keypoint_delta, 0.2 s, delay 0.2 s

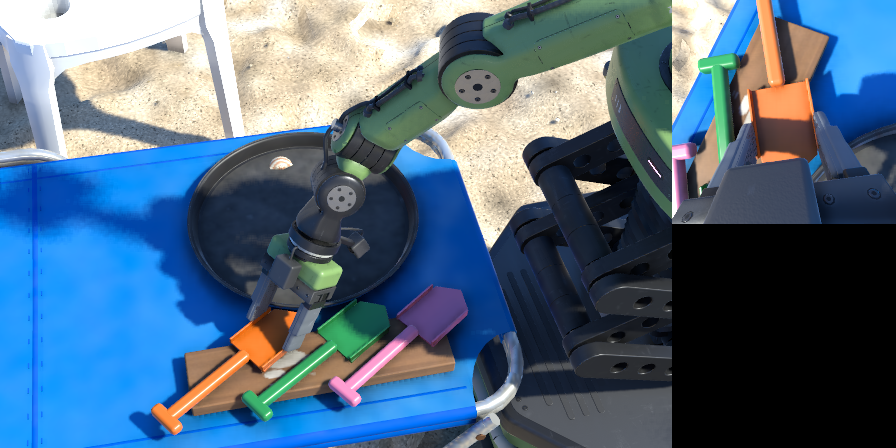R -85 1198 832, -38 84 -39, -71 0 71, 61. Camera 1544, 0 76 65, 100 0 0

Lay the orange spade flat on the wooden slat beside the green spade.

R501507500512500487485498515
